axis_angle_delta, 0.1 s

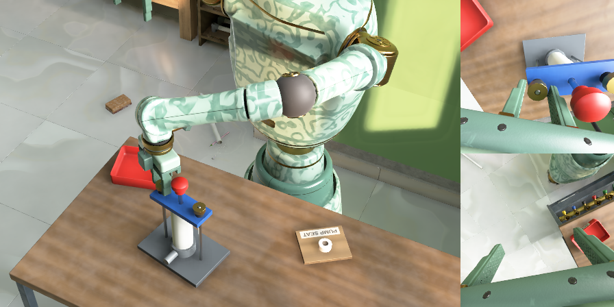R 259 -398 335, 0 0 -100, 0 100 0, 110. L 579 36 206, 1 0 -100, 27 96 0, 35. Base. Camera 1299 878 1394, -53 -47 -70, -67 74 1

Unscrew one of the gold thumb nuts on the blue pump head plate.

right position: 0.0 0.0 0.0
left position: 0.0 -0.1 0.0; rotation: 0.09 0.27 0.96 0.1; gripper: 2.5
base: 0.0 0.0 0.0
